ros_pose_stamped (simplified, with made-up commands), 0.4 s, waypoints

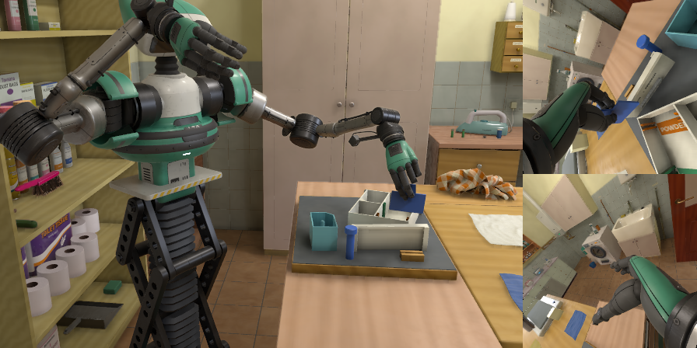R 473 -209 552, 70 59 -40, 61 -79 -8, 96, tips 15 -12 123, 21 106 124, 4 106 125, -13 107 122, -28 104 102. L 592 304 173, 38 19 -90, -45 89 0, 0, tips 15 -39 124, 23 -54 126, 6 -54 125, -10 -42 56, -22 -41 51. Base. Camera 1097 -861 596, -63 72 -29, 76 66 -1
right_pose: {position: {x: 0.4735, y: -0.2088, z: 0.5523}, orientation: {x: -0.797, y: -0.252, z: -0.508, w: 0.208}}
right_gripper: {position: 0.0960}
right_thumb: {thumb_x: 0.0149, thumb_y: -0.0120, thumb_z: 0.1231}
right_index: {index_x: 0.0211, index_y: 0.1056, index_z: 0.1242}
right_middle: {middle_x: 0.0039, middle_y: 0.1063, middle_z: 0.1253}
right_ring: {ring_x: -0.0125, ring_y: 0.1067, ring_z: 0.1216}
right_little: {little_x: -0.0281, little_y: 0.1044, little_z: 0.1022}
left_pose: {position: {x: 0.5917, y: 0.3042, z: 0.1730}, orientation: {x: -0.225, y: 0.950, z: 0.051, w: 0.212}}
left_gripper: {position: 0.0000}
left_thumb: {thumb_x: 0.0150, thumb_y: -0.0394, thumb_z: 0.1240}
left_index: {index_x: 0.0234, index_y: -0.0544, index_z: 0.1256}
left_middle: {middle_x: 0.0059, middle_y: -0.0544, middle_z: 0.1250}
left_ring: {ring_x: -0.0103, ring_y: -0.0416, ring_z: 0.0564}
left_little: {little_x: -0.0217, little_y: -0.0415, little_z: 0.0513}
base: {forward: 0.0000, left: 0.0000, turn_left: 0.000}

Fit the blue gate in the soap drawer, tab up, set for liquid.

right_pose: {position: {x: 0.4737, y: -0.2094, z: 0.5522}, orientation: {x: -0.798, y: -0.251, z: -0.507, w: 0.208}}
left_pose: {position: {x: 0.5357, y: 0.3831, z: 0.1716}, orientation: {x: -0.157, y: 0.964, z: 0.038, w: 0.213}}
left_thumb: {thumb_x: 0.0168, thumb_y: -0.0510, thumb_z: 0.1198}
left_index: {index_x: 0.0220, index_y: -0.0477, index_z: 0.1230}
left_middle: {middle_x: 0.0056, middle_y: -0.0505, middle_z: 0.1231}
left_ring: {ring_x: -0.0104, ring_y: -0.0427, ring_z: 0.0559}
left_little: {little_x: -0.0210, little_y: -0.0407, little_z: 0.0520}
base: {forward: 0.0001, left: 0.0000, turn_left: -0.001}
